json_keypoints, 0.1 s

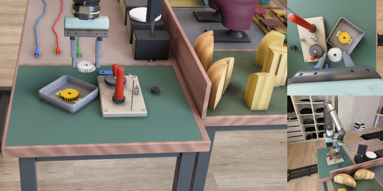R 478 -4 72, -1 -22 -98, -100 2 0, 50. Camera 426 -1066 642, 17 83 -53, 99 -15 8
{"arm": {"points": [478.7, 22.0, 189.2, 512.7, -5.0, 72.1, 443.2, -3.4, 72.1]}}

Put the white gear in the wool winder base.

{"arm": {"points": [515.4, -8.5, 193.9, 545.1, -35.0, 76.9, 485.5, -34.6, 76.8]}}
